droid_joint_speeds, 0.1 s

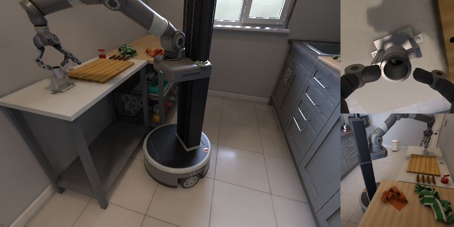R joints -22 52 -58 72 15 93 92, 708 -104 990, 0 0 -100, -89 -45 0, 48, tips 0 -37 160, 30 114 166, 0 35 161, -30 113 166. Torso joints 718. Base. Camera 479 989 1315, -32 -76 -56, -93 38 1

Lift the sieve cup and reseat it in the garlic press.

[-0.09, -0.08, -0.04, 0.06, -0.04, -0.12, -0.08, 0.68, 0.000, 0.000, 0.000, 0.000, 0.027, -0.024, 0.000, 0.000, 0.000, 0.000, 0.032, -0.022, 0.000, 0.000, 0.000, 0.00]
